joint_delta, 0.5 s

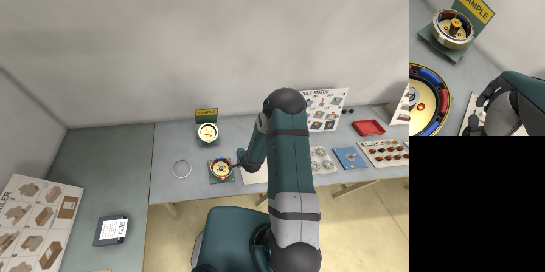R joints -12 58 128 -44 1, 478 105 889, 2 1 -100, 98 20 3, 9, tips 17 30 106, 18 63 108, 7 44 74. Torso joints 817. Base. Head 14 55. Camera 10 190 1758, 56 14 -82, 24 -97 0

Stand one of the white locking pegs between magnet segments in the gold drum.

R554547393570493498t500499500i501497499m500500499 B500500500
